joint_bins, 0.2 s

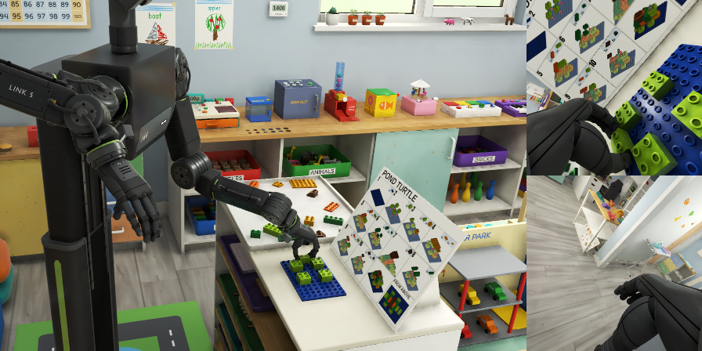R joints 56 139 -60 144 83 -44 46, 277 -442 421, -1 0 -100, 92 -39 -1, 81, tips 13 -10 103, 18 89 104, 3 90 105, -11 90 102, -24 88 86. L joints 8 2 -19 81 -30 -70 53, 497 187 29, -6 13 -99, -86 -52 -2, 26, tips 12 -20 104, 19 -58 105, 6 -58 105, -8 -36 47, -18 -35 43. Torso joints 837. Base. Camera 675 -1260 910, -19 90 -40, 97 23 5

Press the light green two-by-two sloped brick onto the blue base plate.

128 128 128 128 128 128 128 255 128 128 128 128 128 128 128 128 128 128 128 128 128 128 128 128 128 128 126 127 129 129 37 128 128 128 128 128 128 128 128 128 128 128 128 128 128 128 128 128 128 128
